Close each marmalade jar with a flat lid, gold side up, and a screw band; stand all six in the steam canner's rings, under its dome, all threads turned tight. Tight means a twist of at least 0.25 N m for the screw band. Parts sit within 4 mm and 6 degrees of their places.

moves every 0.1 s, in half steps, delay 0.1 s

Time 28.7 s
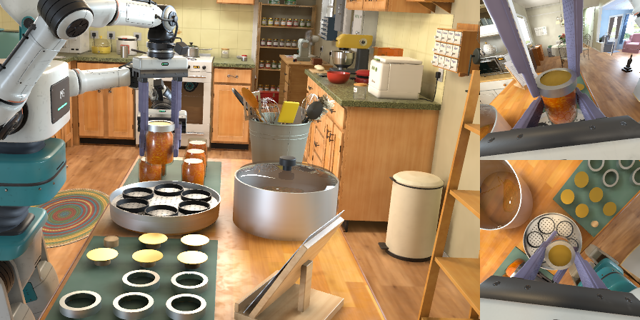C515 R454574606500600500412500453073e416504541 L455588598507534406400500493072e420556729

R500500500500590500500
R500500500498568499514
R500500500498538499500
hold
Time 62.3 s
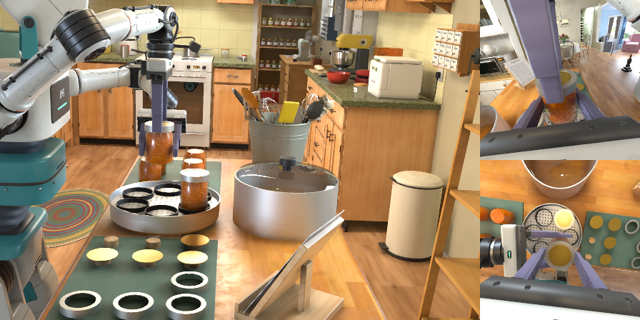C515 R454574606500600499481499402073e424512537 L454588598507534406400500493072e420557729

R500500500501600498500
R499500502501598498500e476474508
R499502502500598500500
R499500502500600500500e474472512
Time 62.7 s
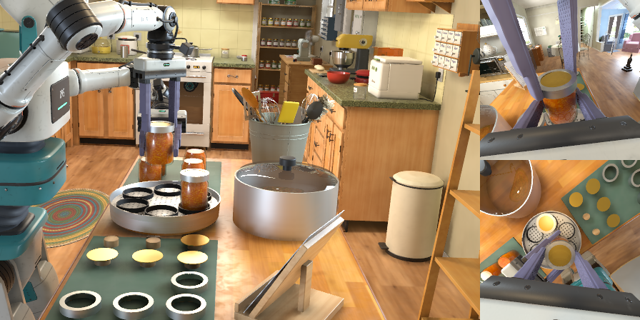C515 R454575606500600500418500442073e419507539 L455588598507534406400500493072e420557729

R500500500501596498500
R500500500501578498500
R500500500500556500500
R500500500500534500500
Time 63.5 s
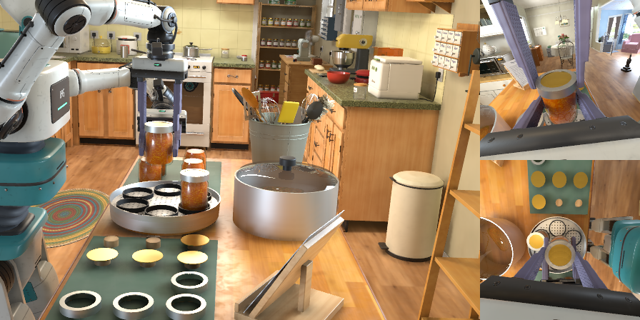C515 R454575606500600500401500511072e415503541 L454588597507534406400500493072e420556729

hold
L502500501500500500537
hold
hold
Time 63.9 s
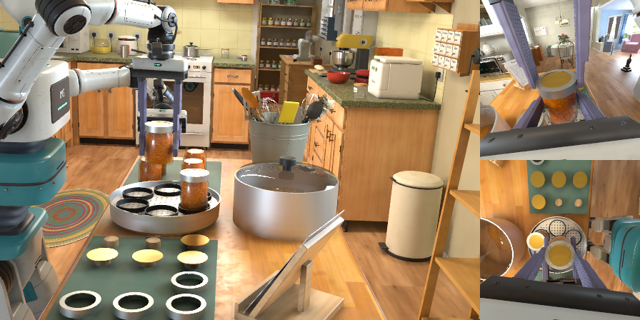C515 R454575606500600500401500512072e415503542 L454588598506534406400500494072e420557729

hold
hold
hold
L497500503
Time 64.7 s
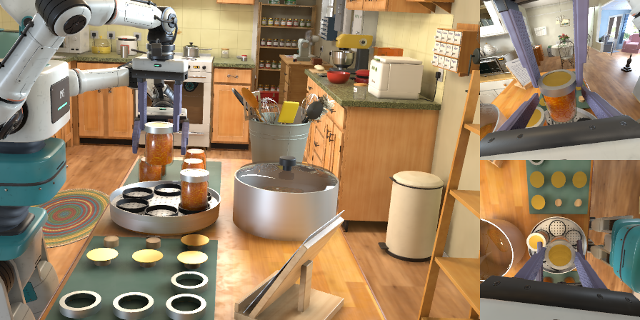C515 R454575606500600500401500512072e415503542 L454586603507534406400500493109e415557735

R507496509500494500500 L487478597
R519498519500488500500e510502525 L483484602500496500500
R538498537500480500500 L480496605500494500500
R553496553498472499500 L476506604500492500500e398510553
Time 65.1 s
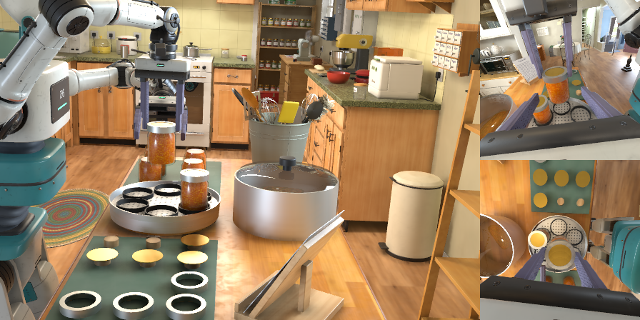C515 R456575608500600500400500507072e417503544 L452582621509534406400500490109e402559746

R563498563501466498500 L476510604500490500500e394508547
R565500563501464498500 L474512603500490500500e391508538
R556512556501464498500 L472514603500490500500
R545526546501462498500 L474512603501490503500
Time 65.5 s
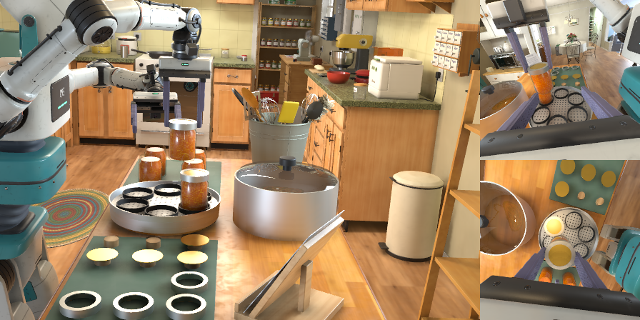C515 R469575621499600500402499483072e426509560 L447583645517534407402501482109e378561756

R530546530501462498500 L474512603501490503500
R518564515501464498500 L474512603500490500500e404500502
R507574505500466500500 L473512599500490500500e412502496
R500574500500470500500 L476510591500492500500e428502493
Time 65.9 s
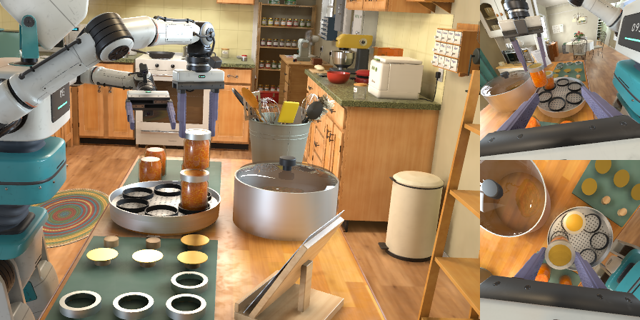C515 R477588628500600500412500452072e433520567 L440586670526534410404500473109e350561757

R500554500500478500500 L484508569500494500500e451500493
R500532500500486500500 L491506543500496500500e473500497
R500514500500492500500 L495504520e489500500
Le498502499
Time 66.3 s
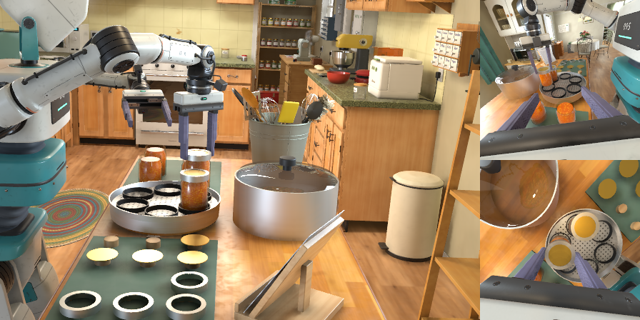C515 R477598629500600500420500440072e435523566 L437587683530534411405500468109e342561756

L500500500
hold
hold
hold
R498496499
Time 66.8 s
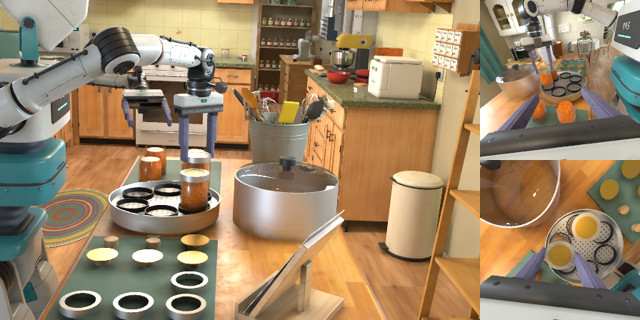C515 R477599628500600500421500439072e436524566 L437588684530534411405500468109e342562756

R498494499
hold
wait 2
R500504500
R498512499
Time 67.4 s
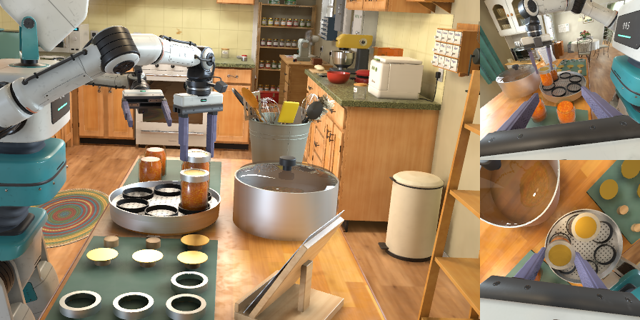C515 R477599628500600500421500439072e436524566 L437588684530534411405500468109e342561756

R498518499
R500518500
R500516500e501500503
R500512500500500500512
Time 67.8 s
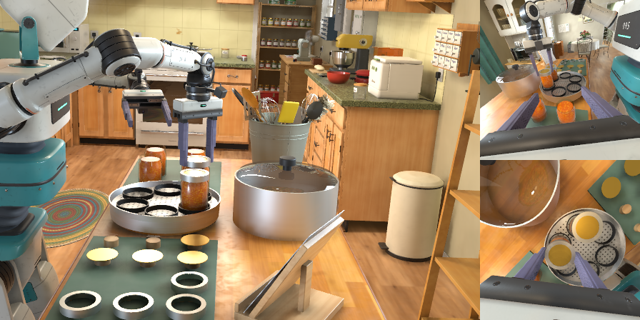C515 R477603628500600500421500439072e436525566 L437588684530534411405500468109e342561756

R500506500
hold
hold
R498496499 L499500504
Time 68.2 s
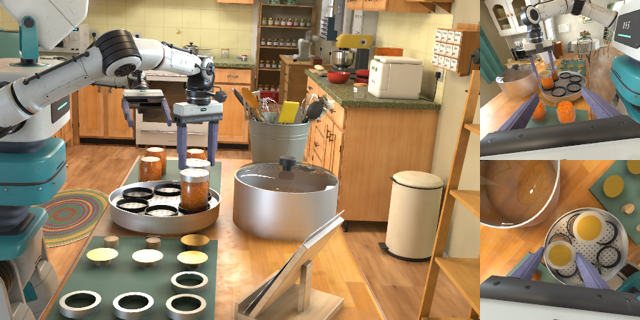C515 R477605628500600500421500439084e437525566 L437588684530534411405500468109e342561756

R498486499 L497502516500498500500
R499470496 L492504533500496500500
R503462469500490500500 L485506560500494500500
R504464436500480500500 L478510586500492500500
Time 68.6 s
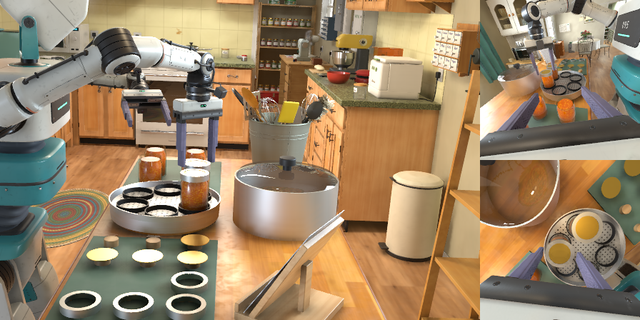C515 R477600627500600500421500438084e436523563 L435588689532534411406500466109e338561755

R504480410500472500500e490488422 L475520595500490500500e460504488
R505498396500468500500e487494412 L477534596502488501500e468506489
R507506392499466502500e485506410 L482556585502488501500e479504493
R508506393499466502500e484512414 L489578566500488500500
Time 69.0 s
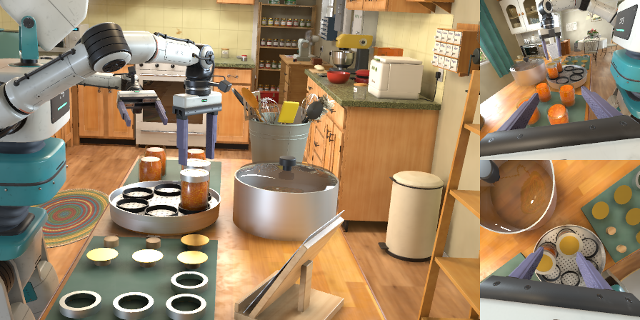C515 R478597610501600500434501425084e434521549 L430593707538534414409500460109e331561753

R507508392499466502500e480514419 L497594537500488500500
R507508392497466501500e477516422 L504594514502490501500
R506512394498464499500e475520427 L504572501501492503500
R505522402500464500500e475524434 L503546499501494503500
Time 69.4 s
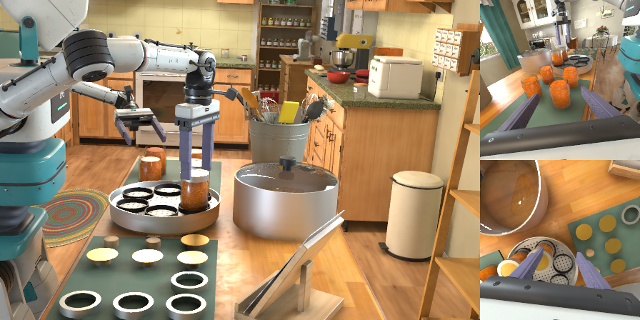C515 R480598583500600501460501408084e428526525 L429613717546533418413500451109e332562753

R504538417499464502500 L501522498
R505554432497464501500
R504568453498464499500 L502502501
R502574471498466499500
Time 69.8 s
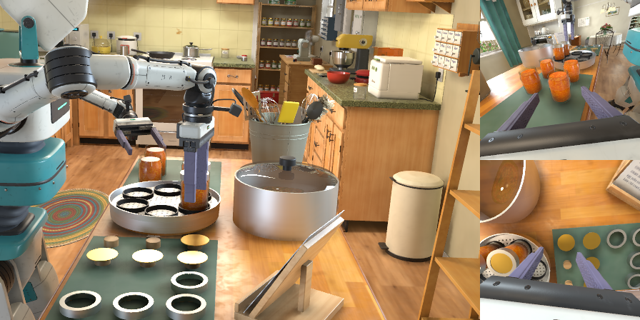C515 R481608565500600500487500401084e425534515 L430618717547534419414500450109e332562753

R501562485498476499500
R501542496500486500500e504512499
R500522500500494500500
hold
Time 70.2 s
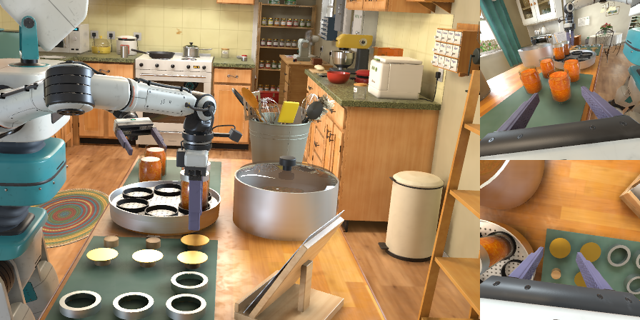C515 R481620563500600500503500400084e426537514 L430618717547534419414500450109e333563753

hold
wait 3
R500502500
hold
hold
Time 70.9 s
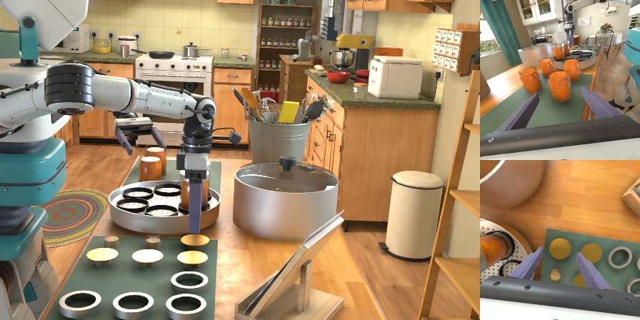C515 R481621563500600500503500400084e426538514 L430618717547534419414500450109e332563753

hold
R500508500500500500497 L507504487500500500490
R500516500500500500497 L516510472
R500522500 L524518456
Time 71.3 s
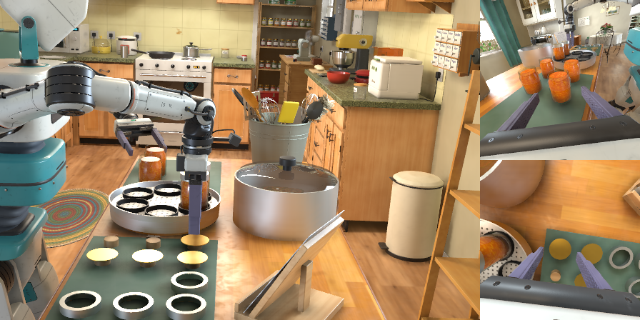C515 R481622563500600500503500400084e426538514 L432619714547534419413500450109e334563754

R500524500 L531524443
R500526500 L535528436
R501526498 L535526438
R501524498 L528520452
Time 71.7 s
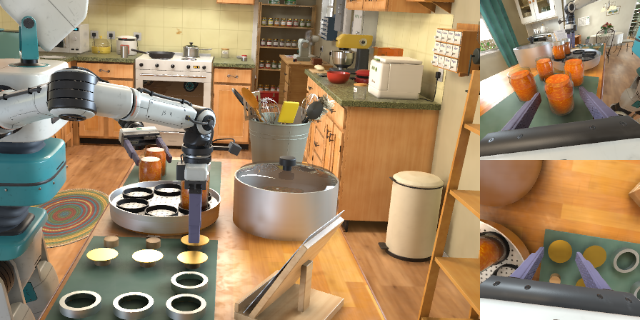C515 R481628563500600500503500400081e427541514 L439624700547534418413500450099e343563756

R500518500 L518514468
R500508500 L508506484
hold
hold
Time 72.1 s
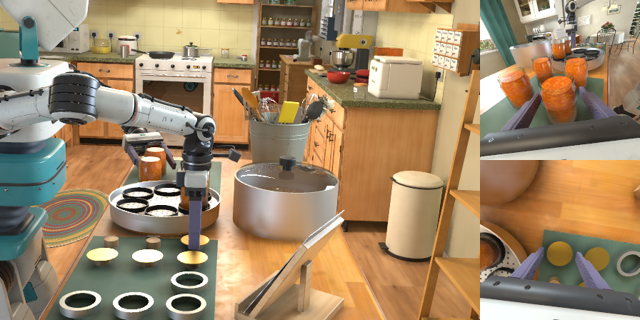C515 R481630562500600500503500400081e428542514 L442626696547534419413500450099e346564757

R500500500500500500460 L500500500500500500460
R500500500500500500460 L500500500500500500460
R500500500500500500460 L500500500500500500460
hold
R500500500500500500460
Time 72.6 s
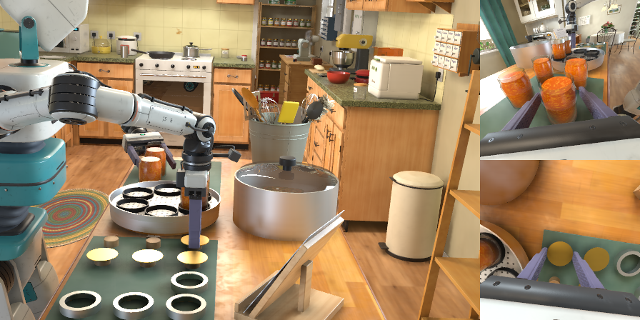C515 R481630562500600500503500400065e428542514 L442626696547534419413500450076e346564757

R500500500500500500490 L500500500500500500460
R500500500500500500490 L500500500500500500490
R500500500500500500490 L500500500500500500490
R500498500500498500500 L500498500500500500490
R499488502500494500500 L500486500500502500500
R499474502500492500500 L500468500500504500500
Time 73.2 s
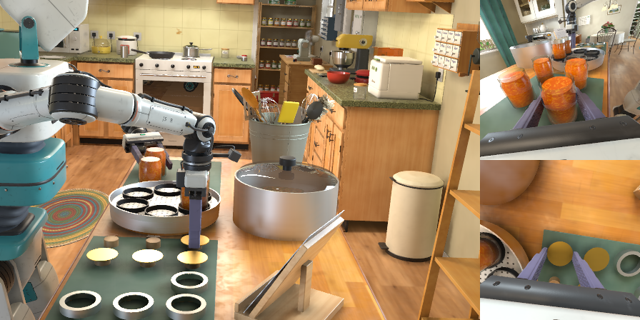C515 R481630562500600500505500400065e427542514 L442626696547534419413499450071e346564757

R497456503500486500500 L498438495501506498500
R495442507500478500500e491474501 L498412489499508497500
R492432512500474500500e490468503 L501402475498512499500
R489426519500472500500e492470506 L504406459500512500500e504502501
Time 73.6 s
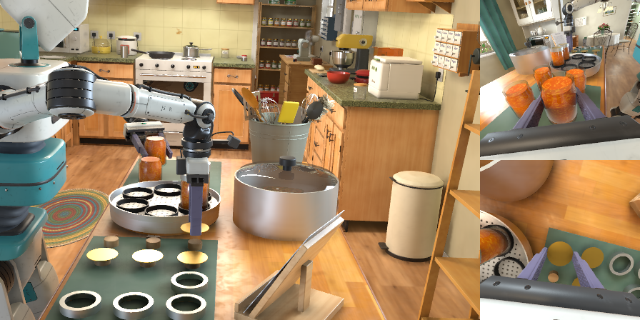C515 R480619564500600500518500402065e425537514 L441611694543534416411500455071e342562756

R485426524500470500500e493472508 L508422435500512500500e520504505
R482426527499470502500e494472511 L510436419498512499500
R480424531499470502500e497470516 L511450409498512499500
R480426533500470500500e497470516 L513460405498510499500
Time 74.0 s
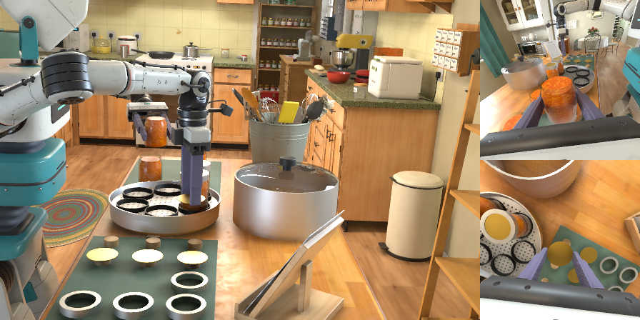C515 R477605569500600500537500407065e424532515 L443597681535535413407500463071e347563757

R479426535500470500500e496472518 L514468401498510499500
R478426532499470502500e497472520 L513476398501510498500
R478426532499470502500e498472523 L515482399501510498500
R477428534500470500500e498472523 L515486399498510499500
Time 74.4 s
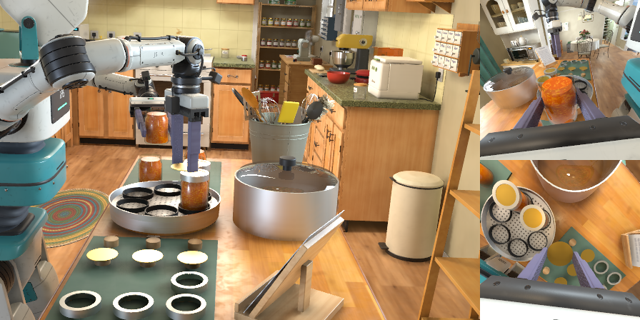C515 R472586577500600500560500420065e423524521 L446589657527535410404500472071e368561758

R476436538500472500500e499474525 L513490397498510499500
R474444542500472500500e501476528 L513494397500510500500
R473452546500470500500e500478530 L515498397500510500500
R470462549502470501500e502480530 L515498397498510499500
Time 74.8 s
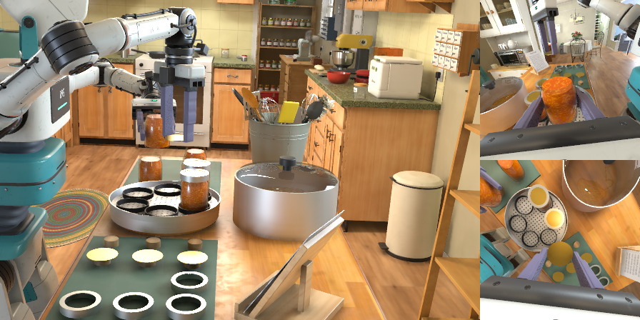C515 R467572586501600500577499436065e423518527 L449588633519535408402500480071e391559751

R466472554502470501500 L515500397498510499500
R463480555500472500500 L517500400501510498500
R465492556499474502500 L517500404501510498500
R467498552499476502500 L514500412500508500500e571482432
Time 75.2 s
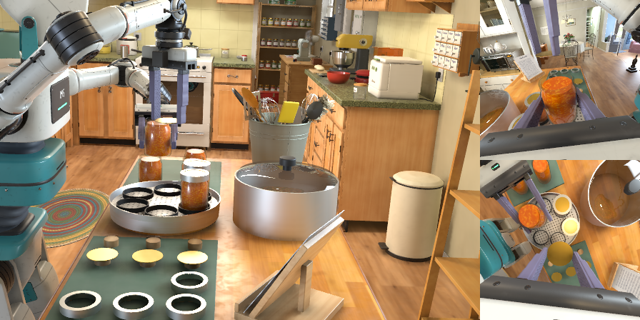C515 R459566598500600500589499455065e424515534 L452588611510534407401500489071e412556738

R475502540500482500500 L513500434500504500500
R482502527503488499500 L510498459501502498500
R488500515502494501500 L506498483
hold
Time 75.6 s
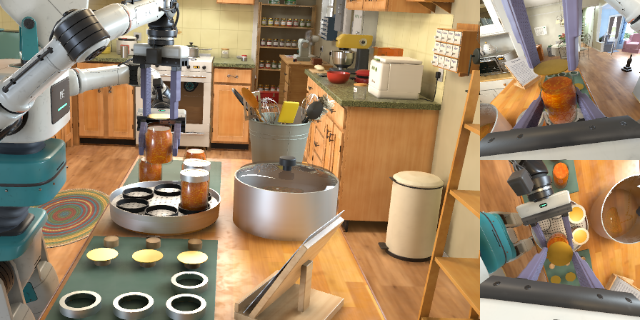C515 R454567605500600500594500466065e425515537 L454588598507535406400500493071e419554729

hold
hold
R502512501e499498497
R501524503
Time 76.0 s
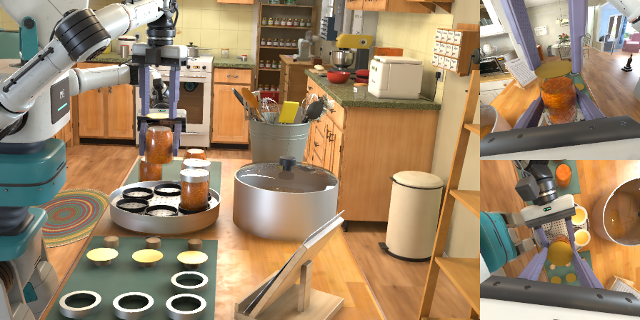C515 R454567606500600500594500466065e425514538 L454588598507535406400500493071e420554729

R501526503
R500522500500500500519 L500500500
R500512500
hold
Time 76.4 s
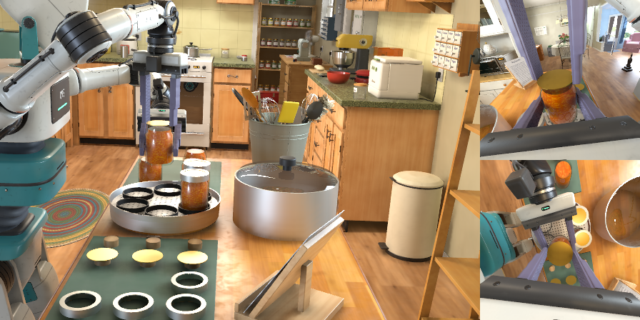C515 R454572606500600500594500466065e426516537 L455588598507534406400500493071e420554729

hold
hold
hold
R500498500
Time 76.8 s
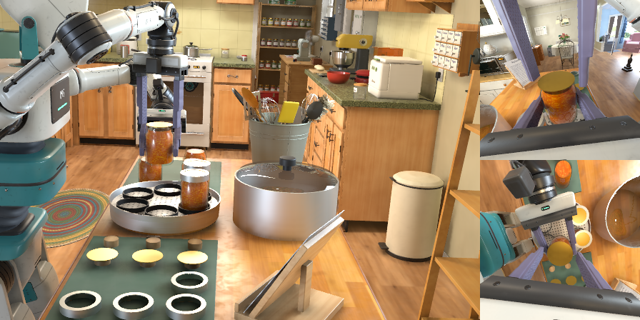C515 R454572606500600500594500466084e426516537 L455588598507535406400500493071e420554729

R500486500
R500472494500498500503
R509466469501490498500
R517470440501480498500e486504461
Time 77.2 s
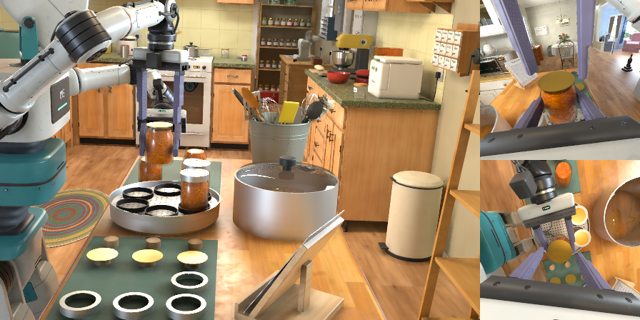C515 R455567603500600500595500469084e425515536 L454588598507534406400500493071e420554729

R525488418500472500500e485516446
R527508406500468500500e489530437
R528528404500466500500e488540432
R527542408498466499500e488542438
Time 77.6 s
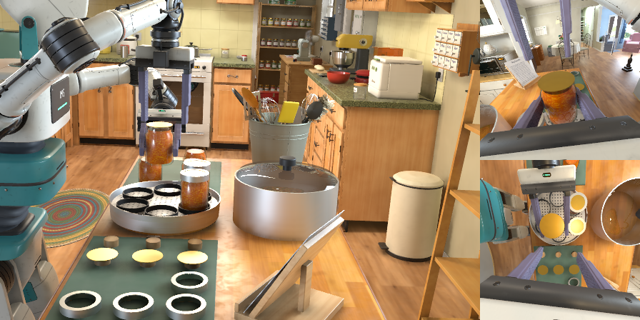C515 R461568583500600501600500493087e422521522 L455588598507534406400500493071e420554729

R525552411498468499500e486544444
R526554416498468499500e485546448
R525556418498468499500e483546452
R525556418500468500500e479542457
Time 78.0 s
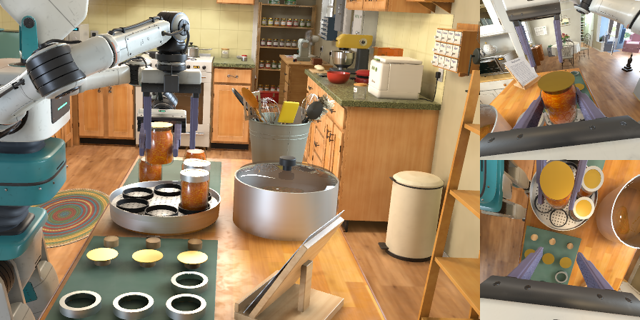C515 R467580564500600500598500518087e419532509 L455588598507535406400500493071e420554729

R524558415500466500500
R524558415498466499500
R525556418498468499500
R525556418498468499500
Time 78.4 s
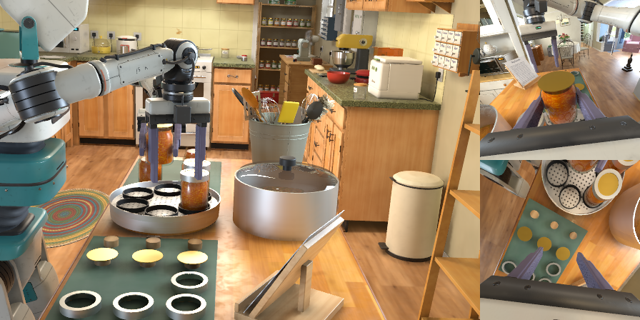C515 R473593546500600500591500542087e414541501 L455588598507535406400500493071e420554729

R526556416500468500500e479530476
R526556416500468500500e480524480
R525556418499466497500e485522484
R524558420499466497500
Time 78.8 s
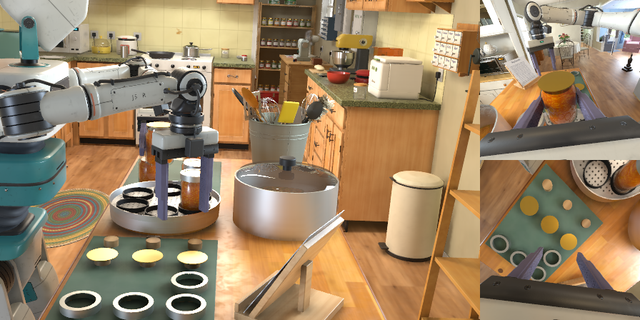C515 R478606527499600500577500564087e410547497 L455588598507535406400500493071e420554729

R520564431499468497500
R515566446498470499500
R510554467498476499500
R504536489501486498500
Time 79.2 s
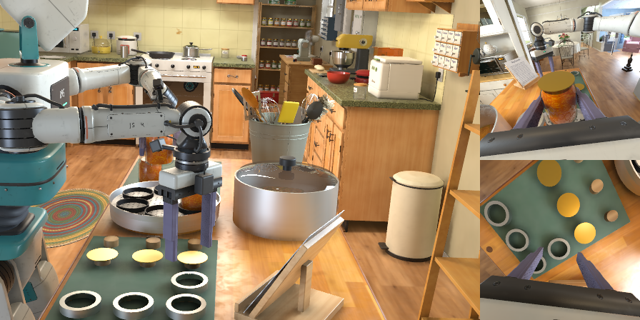C515 R482620515499600500561500579087e410553495 L455588598507535406400500493071e420554729

R501518498501494498500
hold
hold
hold
R500512500
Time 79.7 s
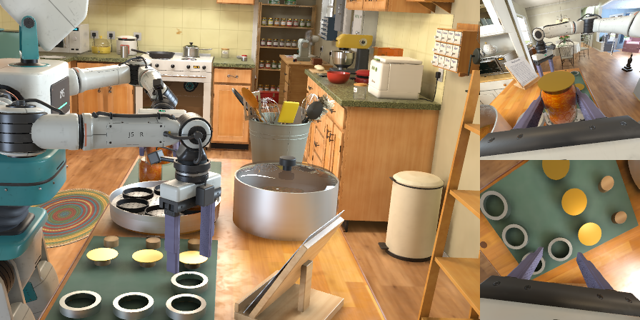C515 R482622515500600500559500581087e409554495 L455588598507535406400500493071e420554729

R500526500
R502538501
R502544501
R499540502
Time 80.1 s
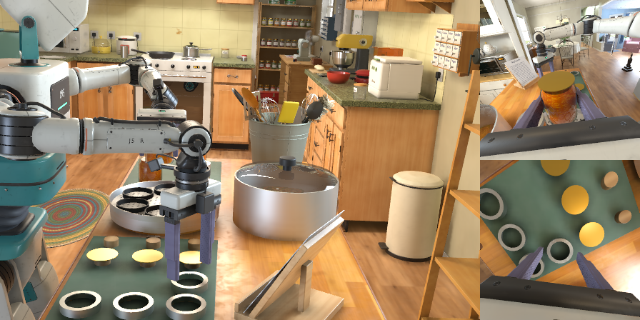C515 R482629515500600500559500581087e410556495 L455588598507535406400500493071e420554729

R499532502e504504501
R500516500e502496501
R500504500
hold
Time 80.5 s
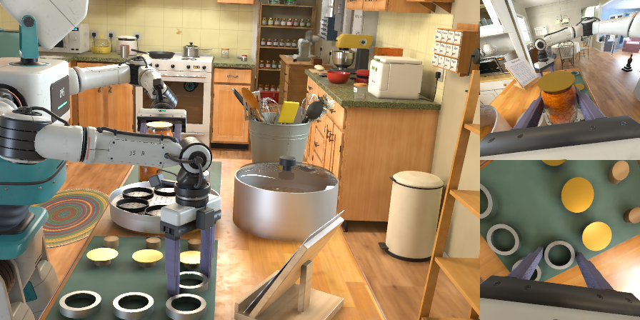C515 R482634515500600500559500581087e410556495 L455588598507534406400500493071e420553729

R500500500500500500460
R500500500500500500460
R500500500500500500460
hold
R500498500500500500460
